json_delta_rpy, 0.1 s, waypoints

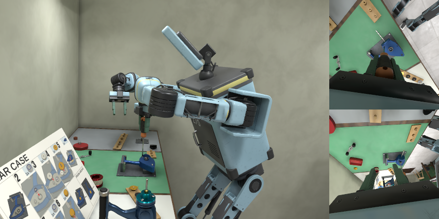R 470 -287 230, 2 56 -83, -100 2 -1, 48. L 381 -60 201, -1 0 -100, -43 90 1, 32. Base. Camera 660 1098 540, -30 -93 -19, -95 30 7

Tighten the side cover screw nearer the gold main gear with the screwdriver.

{"right": {"position": {"x": 0.3, "y": 0.0, "z": -0.2}, "rotation": {"roll": 0.0, "pitch": 0.4, "yaw": 0.5}}, "left": {"position": {"x": 0.4, "y": 0.0, "z": -1.9}, "rotation": {"roll": -0.4, "pitch": 0.1, "yaw": -50.6}, "grip": 0.00}, "base": {"forward": 0.6, "left": 0.1, "turn_left": 0.0}}
